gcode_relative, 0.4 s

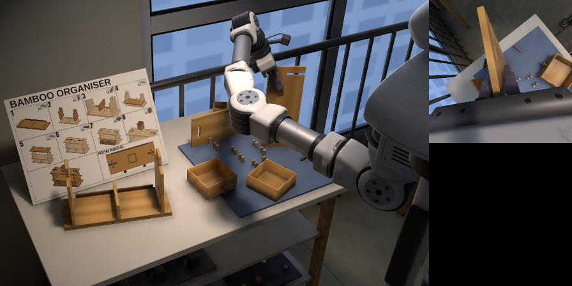R 763 -337 239, -35 -39 -86, -74 68 -1, 17. Base. Camera -92 927 1081, 54 -61 -58, -74 -68 3

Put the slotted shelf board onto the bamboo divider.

G91 G1 X5.2 Y5.4 Z-18.8 A-12.0 B11.2 C-1.3 S16.8
